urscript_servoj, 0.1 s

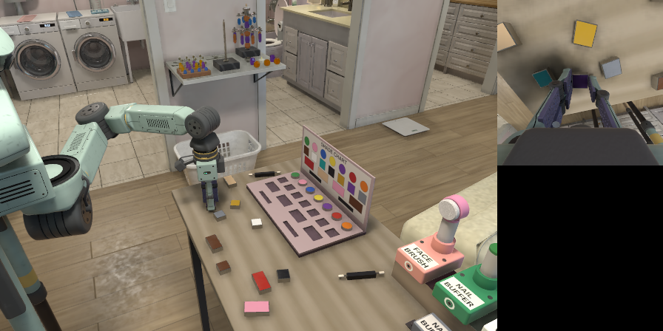R joints -65 97 75 127 76 98 145, 594 2 866, 0 0 -100, -49 -87 0, 28. Torso joints 588. Base. Camera 202 -755 1492, 49 70 -52, 81 -59 -3
servoj([-1.1273, 1.6848, 1.3171, 2.2210, 1.3239, 1.7032, 2.5332])
rq_move(196)
set_torso([0.588])
set_base([0.000, 0.000, 0.0000])

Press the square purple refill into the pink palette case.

rq_move(226)
